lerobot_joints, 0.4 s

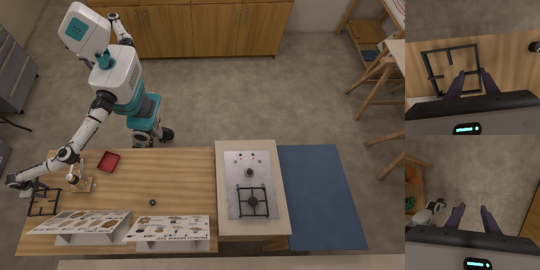R joints 87 58 -81 117 92 -97 52, 401 -249 979, -1 0 -100, 12 -99 0, 50. L joints 62 73 -67 46 87 -82 -16, 403 687 860, 0 -1 -100, 21 -98 1, 48. Torso joints 382. Base. Camera -629 894 2258, 8 -46 -88, -99 -14 -2
{"right_j1.pos": 87.2, "right_j2.pos": 58.1, "right_j3.pos": -80.6, "right_j4.pos": 117.0, "right_j5.pos": 92.1, "right_j6.pos": -97.1, "right_j7.pos": 51.9, "right_grip.pos": 39, "left_j1.pos": 62.3, "left_j2.pos": 72.9, "left_j3.pos": -66.9, "left_j4.pos": 46.4, "left_j5.pos": 87.2, "left_j6.pos": -82.3, "left_j7.pos": -15.8, "left_grip.pos": 37, "t1.pos": 382.2, "forward.pos": 0.0, "left.pos": 0.0, "turn_left.pos": 0.0}

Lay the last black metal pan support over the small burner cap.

{"right_j1.pos": 87.1, "right_j2.pos": 58.3, "right_j3.pos": -80.7, "right_j4.pos": 117.0, "right_j5.pos": 92.0, "right_j6.pos": -97.0, "right_j7.pos": 51.9, "right_grip.pos": 39, "left_j1.pos": 77.5, "left_j2.pos": 75.8, "left_j3.pos": -66.5, "left_j4.pos": 50.9, "left_j5.pos": 80.3, "left_j6.pos": -96.8, "left_j7.pos": -13.9, "left_grip.pos": 29, "t1.pos": 382.6, "forward.pos": 0.0, "left.pos": 0.0, "turn_left.pos": 0.0}
